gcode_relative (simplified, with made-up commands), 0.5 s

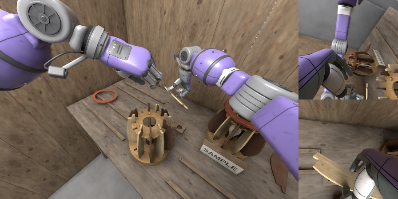R 627 -155 178, -15 62 -77, 17 -75 -64, 24, tips 17 20 107, 17 73 108, 6 45 63, -10 42 56. L 427 -10 387, 47 -38 -80, 46 87 -15, 20, tips 15 -29 124, 24 -65 125, 6 -64 125, -10 -40 66. Base. Camera 147 -4 557, 77 -4 -64, -5 -100 0

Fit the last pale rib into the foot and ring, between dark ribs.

T1 G91 G1 X-24.5 Y51.7 Z85.6 A20.4 B16.0 C-17.5 S9.0
T2 G91 G1 X44.0 Y-27.8 Z6.2 A-6.3 B2.8 C12.4 S20.0
